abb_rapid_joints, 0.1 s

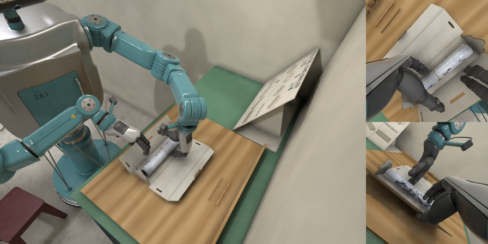R joints 78 5 -85 104 17 -81 82, 498 124 64, 21 21 -96, 93 27 26, 36, tips 15 20 125, 21 71 126, 4 71 126. L joints 84 27 -63 62 75 -107 42, 546 212 60, -74 -15 -66, -65 -13 75, 88, tips 15 6 125, 21 -96 126, 4 -98 125. Torso joints 214. Camera 897 -84 673, -47 49 -73, 69 72 4
T_ROB_R: MoveAbsJ [78.0,4.8,-84.6,104.3,17.3,-81.4,82.0], vmax, fine, tool0;
T_ROB_R: g_MoveTo 36.3;
T_ROB_R: Set_thumb [15.2,20.0,124.7];
T_ROB_R: Set_index [21.0,71.4,125.5];
T_ROB_R: Set_middle [4.5,71.1,125.8];
T_ROB_L: MoveAbsJ [84.4,27.2,-63.2,61.9,75.2,-106.9,42.2], vmax, fine, tool0;
T_ROB_L: g_MoveTo 88.1;
T_ROB_L: Set_thumb [15.1,6.0,124.5];
T_ROB_L: Set_index [21.3,-96.0,126.0];
T_ROB_L: Set_middle [4.4,-98.2,125.3];
Set_torso [214.5];

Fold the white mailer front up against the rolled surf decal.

T_ROB_R: MoveAbsJ [79.3,4.2,-83.0,101.0,19.2,-79.4,79.8], vmax, fine, tool0;
T_ROB_R: g_MoveTo 21.9;
T_ROB_R: Set_thumb [15.2,23.3,124.5];
T_ROB_R: Set_index [20.9,70.8,125.8];
T_ROB_R: Set_middle [4.5,71.0,125.9];
T_ROB_L: MoveAbsJ [84.0,26.7,-63.6,60.4,75.3,-106.9,41.5], vmax, fine, tool0;
T_ROB_L: g_MoveTo 95.9;
T_ROB_L: Set_thumb [15.2,6.1,124.5];
T_ROB_L: Set_index [21.6,-110.3,122.1];
T_ROB_L: Set_middle [4.6,-104.8,124.8];
